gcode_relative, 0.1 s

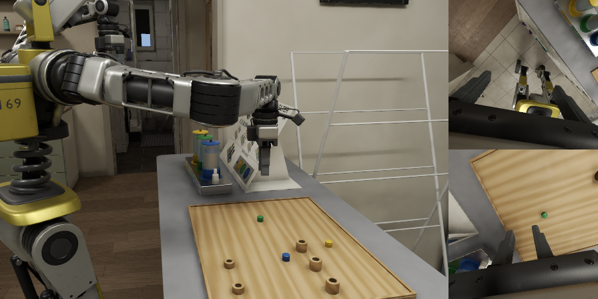R 416 -403 130, 0 0 -100, -68 -73 0, 32. L 320 180 361, 0 0 -100, 0 -100 0, 110. Base. Camera -294 -958 414, 69 68 -25, 70 -71 0

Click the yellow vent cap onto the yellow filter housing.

T1 G91 G1 X-4.6 Y-21.6 Z-7.0 A0.1 B0.0 C-0.6 S31.7
